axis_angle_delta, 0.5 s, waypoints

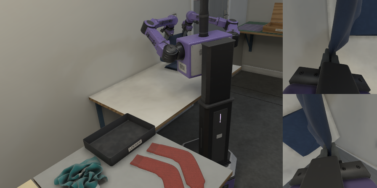R 642 -185 304, 53 7 -85, 84 11 53, 14. L 614 14 304, 53 8 -84, -84 -11 -54, 10. Base. Camera -1343 937 900, 84 -28 -46, -36 -93 -10

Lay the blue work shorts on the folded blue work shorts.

right position: 12.0 -4.7 -2.0; rotation: 0.11 -0.51 0.86 18.9; gripper: 0.9
left position: 6.3 -5.8 -1.9; rotation: 0.11 -0.51 0.85 18.7; gripper: 0.6
base: 0.0 0.0 0.0
